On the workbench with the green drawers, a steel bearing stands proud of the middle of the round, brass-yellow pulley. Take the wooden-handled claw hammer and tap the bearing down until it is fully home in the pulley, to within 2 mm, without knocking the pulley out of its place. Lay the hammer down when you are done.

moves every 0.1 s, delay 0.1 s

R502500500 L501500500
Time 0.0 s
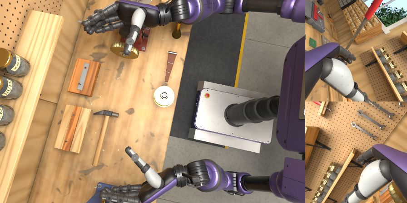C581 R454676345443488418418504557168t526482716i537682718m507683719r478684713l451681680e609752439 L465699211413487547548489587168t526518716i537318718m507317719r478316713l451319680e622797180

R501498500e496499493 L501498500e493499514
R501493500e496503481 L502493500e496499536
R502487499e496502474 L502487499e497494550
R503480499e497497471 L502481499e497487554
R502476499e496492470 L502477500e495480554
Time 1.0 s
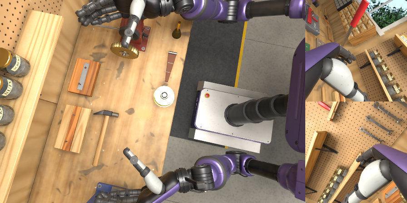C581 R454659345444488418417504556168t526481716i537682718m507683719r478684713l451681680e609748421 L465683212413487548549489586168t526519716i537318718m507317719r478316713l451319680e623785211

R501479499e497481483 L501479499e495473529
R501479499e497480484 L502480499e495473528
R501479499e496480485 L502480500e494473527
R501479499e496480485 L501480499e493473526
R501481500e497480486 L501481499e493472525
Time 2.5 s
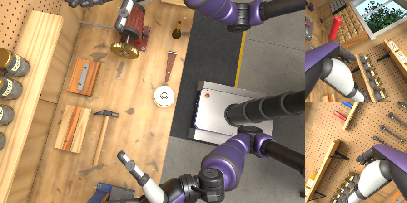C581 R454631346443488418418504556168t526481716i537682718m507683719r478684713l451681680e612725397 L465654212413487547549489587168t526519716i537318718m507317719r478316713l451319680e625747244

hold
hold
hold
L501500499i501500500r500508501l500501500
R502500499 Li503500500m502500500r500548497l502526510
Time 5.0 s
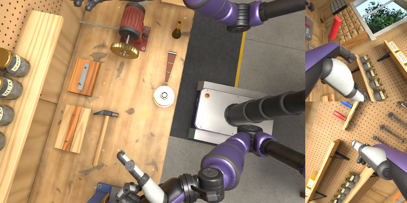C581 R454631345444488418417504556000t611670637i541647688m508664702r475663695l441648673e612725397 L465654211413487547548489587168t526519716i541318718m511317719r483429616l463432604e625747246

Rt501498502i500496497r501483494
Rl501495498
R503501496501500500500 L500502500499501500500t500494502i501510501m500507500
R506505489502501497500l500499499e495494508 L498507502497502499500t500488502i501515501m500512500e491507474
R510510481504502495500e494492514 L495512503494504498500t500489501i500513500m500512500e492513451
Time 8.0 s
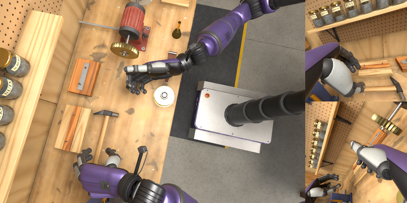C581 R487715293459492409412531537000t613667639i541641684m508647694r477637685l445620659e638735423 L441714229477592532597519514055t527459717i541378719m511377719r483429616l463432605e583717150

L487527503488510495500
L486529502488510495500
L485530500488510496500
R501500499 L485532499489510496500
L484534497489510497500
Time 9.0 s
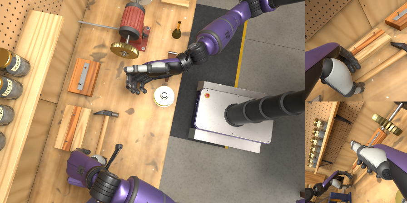C581 R487715293459493409412531537000t613667639i541641684m508647694r477637685l445620659e637734425 L426748220503600499598497478055t527459717i541378719m511377719r483429616l463432605e564702158

L497514487
L499509493
hold
L501500501
hold
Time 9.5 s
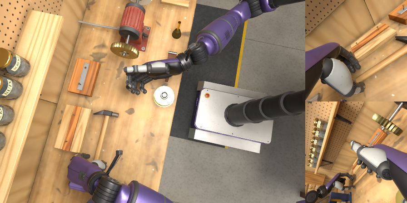C581 R487715293459493409412531537000t613667639i541641684m508647694r477637685l445620659e637734425 L424755214501600500598500479055t527459717i541378719m511377719r483429616l463432605e567704156

hold
hold
R502501499
R503501499 L502500499
hold
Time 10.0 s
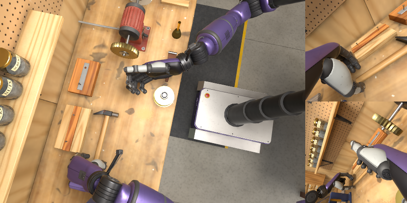C581 R487715293459493409412531537000t613667639i541641684m508647694r477637685l445620659e637734424 L424754215500600500598500479055t527459717i541378719m511377719r483429616l463432605e567704156

hold
hold
hold
L502501500
L502503500
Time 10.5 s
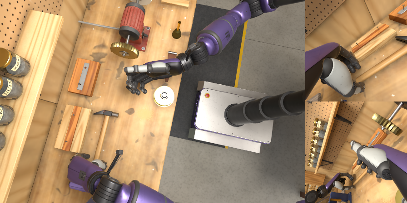C581 R487715293459493409412531537000t613667639i541641684m508647694r477637685l445620659e637735424 L424754214500600500598500479055t527459717i541378719m511377719r483429616l463432605e568704156

L501505501
L501506501
L501506501
L502506501
L502506501
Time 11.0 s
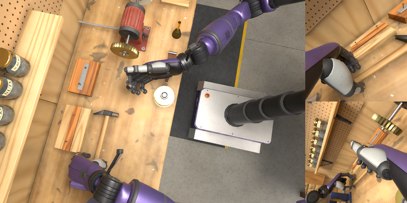C581 R487715293459493409412531537000t613667639i541641684m508647694r477637685l445620659e637734424 L424757215500600500598500479055t527459717i541378719m511377719r483429616l463432605e568705156

L501506501
L501506500
L502506500
L502506499
L501506499
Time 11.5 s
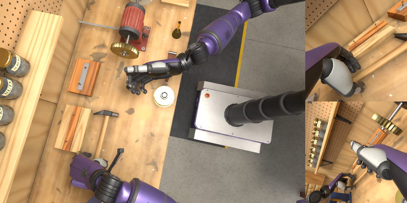C581 R487715293459493409412531537000t613667639i541641684m508647694r477637685l445620659e637734424 L424760215500600500598500479055t527459717i541378719m511377719r483429616l463432605e568706157

L501506500
L501506500
R501500500 L502500500
hold
hold
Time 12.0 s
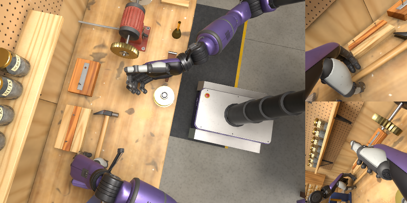C581 R487715293459493409412531537000t613667639i541641684m508647694r477637685l445620659e637734424 L424762215500600500598500479055t526459717i541378719m511377719r483429616l463432605e569707157

hold
hold
hold
Lt500499500i500502500m500502500
Lt500496500i500505500m500505500
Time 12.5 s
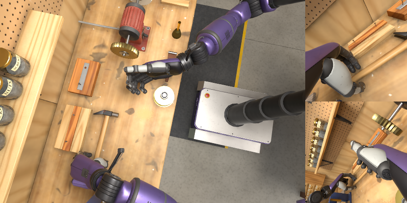C581 R487715293459493409412531537000t613667639i541641684m508647694r477637685l445620659e637734425 L424762215500600500598500479055t526458717i541378719m511377719r483429616l463432605e569707157

hold
Li500505500m500505500
Lt500497500i500505500m500505500
Li500505500m500505500
Lt500497500i500505500m501505500
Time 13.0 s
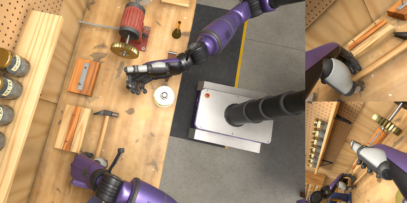C581 R487715293459493409412531537000t613667639i541641684m508647694r477637685l445620659e637734425 L424762215500600500598500479043t527454717i541386719m511385719r483429616l463432605e569707157

Lt500496500i500505500m501505500
Li500505500m500505500
Lt500496500i500505500m500505500
Lt500496500i500505500m500505500
Lt499496500i500499500m500500499
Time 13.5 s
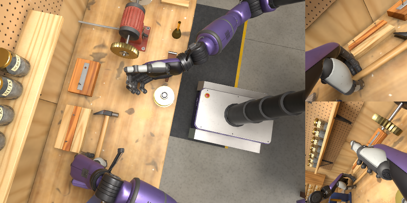C581 R487715293459493409412531537000t613667639i541641684m508647694r477637685l445620659e637734424 L424762215500600500598500479030t527449717i541393720m511393719r483429616l463432605e569707157

Lt499496500i500498500m500498500
Lt500495500
Lt500497500i500502500m500501500
Lt501486496i499508498m499507497r500500496l500499497
Lt502475492i498514496m499512495r500500495l501500495
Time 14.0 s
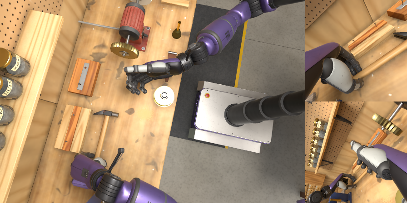C581 R487715293459493409412531537000t613667639i541641684m508647694r477637685l445620659e637734424 L424762215500600500598500479026t526445718i541393720m511393719r483429616l463432604e569707157

Lt503470490i498515495m499514494r500500495l501499495
Lr499500495l501499496
Lt503470490i497516495m499514495r499500495l501499496
Lr500499495l501499496
Lr500499495l501499496
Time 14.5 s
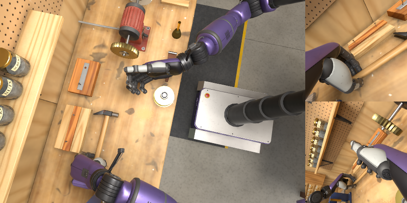C581 R487715293459493409412531537000t613667639i541641684m508647694r477637685l445620659e637734424 L424762215500600500598500479022t526443717i542395719m511395718r483430608l463430597e569707157

Lr500499495l500499496
Lr499499495l500499496
L501495501498500500500
L502489503496500501500r499498497l500499497
L502479506492500502500
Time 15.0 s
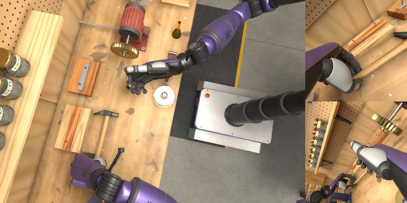C581 R487715293459493409412531537000t613667639i541641684m508647694r477637685l445620659e637734425 L424761215499600498598500479022t526443717i541395719m510395719r482428600l462428591e569707157

L503472509489500502500m500514494r500497498l500499499
L503464512486500503500
L504460515484501503500
L504459519483501502500
L503460522482502502500
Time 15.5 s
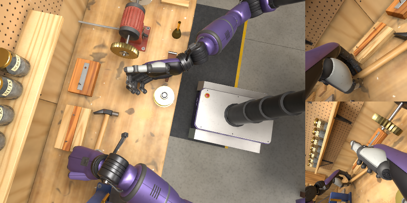C581 R487715293459493409412531537000t613667639i541641684m508647694r477637685l445620659e637734424 L425745219493597476598502479022t526443717i541395719m511395719r483425598l461427589e564703160

L502462525482502502500
L503463526483502503500
L504465528483503503500
L504468531483505503500
L503470532484505503500e480479538
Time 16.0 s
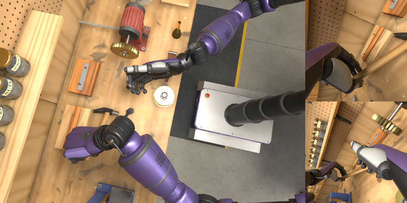C581 R487715293459493409412531537000t613667639i541641684m508647694r477637685l445620659e637734424 L425727229487585449597501477022t526443717i541395719m511395719r483425598l461427589e553694174

L503472533485505504500e482480537
L505474534485506505500e486484535
L508477534485507505500e489488532
L510480534486508505500e491490529
L510482534486508505500
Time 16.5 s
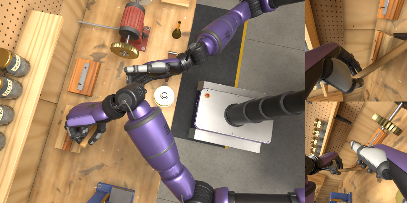C581 R487715293459493409412531537000t613667639i541641684m508647694r477637685l445620659e637734424 L427711247473562427594501466022t527443717i541395720m511395719r483425598l461427589e546687188

L513484532487509505500
L518486529488510505500
L522488527489511506500
L525489524489512506500
L529490520491513504500e501499492
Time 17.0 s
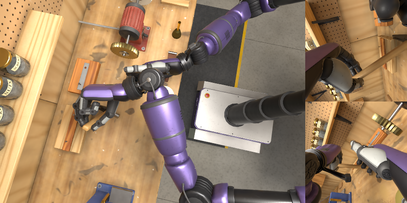C581 R487715293459493409412531537000t613667639i541641684m508647694r477637685l445620659e637734425 L434702263452538421586502449022t528443717i541395720m511396718r483425598l461427589e545686193

L533489515493513503500e501498484
L537486508496514501500t500470490r499499499e503499475
L541487503498515499500e506499468
L542487499499515499500e508497463
L542489496499515499500e509495462
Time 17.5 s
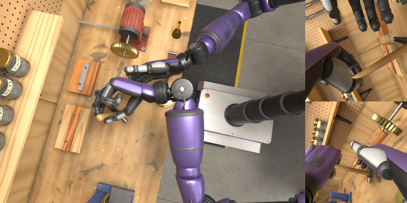C581 R487715293459493409412531537000t613667639i541641684m508647694r477637685l445620659e637734425 L451695270428527436567500425022t528443717i541395720m511395718r482425598l461427589e548686177

L540494492499514499500
L538497488500514498500
L536499485500515498500
L535499485500515499500e522487449
R496502498 L529504486501514497500
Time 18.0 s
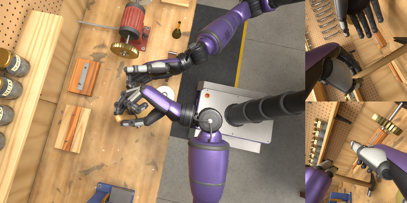C581 R487715293459493409412531537000t613667639i541641684m508647694r477637685l445620659e637734425 L471693267412526461540498408022t528443717i541395720m511396718r482425598l461427589e558683149

R488505496 L521507487501514494500
R478510494 L510511487502513492500
R472512492 L502511488503512491500
R473511492 L494511491503509489500
R477510494e476491484 L487508495502506489500
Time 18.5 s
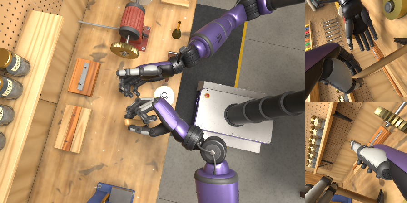C581 R477719289461491408411530535000t613667639i541641684m508647694r477637685l445620659e631733420 L477699263408536485515498401022t528443717i541395720m511396718r482425598l461427589e572673124

R484508496e479492487 L486505498502504491500
R489506497e484493489 L489503498502502493500
R495502497e488494491 L495502498502501495500
R499500498e490495494
hold
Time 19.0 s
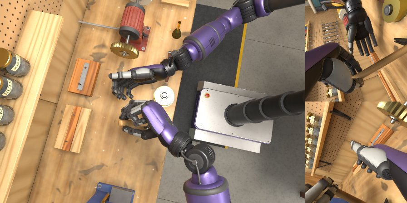C581 R469721287460492409412530536000t613667639i541641684m508647694r477637685l445620659e626731414 L472702262412547490510497400022t527443717i541395720m511396718r482425598l461427589e572666120

Lt500470490i498516494m499513495l501500500
hold
R502501493
R503502486500500501500
R504503476499500501500
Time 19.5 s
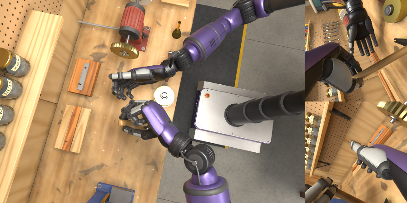C581 R469722286459493409412531537000t613667639i541641684m508647694r477637685l445620659e625732414 L472702263412547491510498400022t527443717i541395719m511396718r482425598l461427589e573666120

R505504468499500502500
R506504462499500502500e496508461
R506505461499501501500e497507458
R506504461498501501500e498507456
R507504460
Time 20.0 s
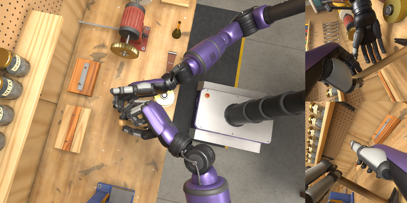C581 R471724271461490408411528535000t613667639i541641684m508647694r477637685l445620659e627737398 L472702263412547491510498400022t527443717i541395719m511396718r482425598l461427589e573666120

R507504459499501500500
R506501460e493497463
R506502463e487492473
R505503468e485490479
R504509475e485490484
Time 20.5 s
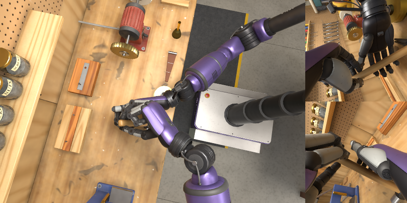C581 R474725248461488409410527535000t613667639i541641684m508647694r477637685l445620659e628739379 L472702263412547491510498400022t526443717i541395719m511396718r482425598l461427589e573666120

R502511482e487491487
R502512487e488492491
R502509491e489492494
R502505495e489493497
R502502497e489493499
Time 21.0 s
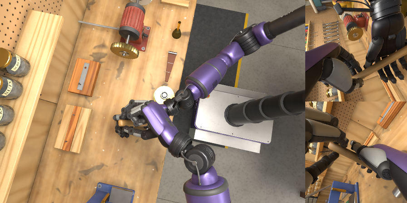C581 R474730240461488409411528535000t613667639i541641684m508647694r477637685l445620659e626738372 L472702263412547491510498400022t526443717i541395719m511396718r482425598l461427589e573666120

Re490494499
Ri499488494m500486494r501487494l501490495
R501500499500500500500i499478487m500475487r501476487l502482488
Ri499478487m500476486r501477486l502482488
Ri499481485m501479483r501480484l502485486
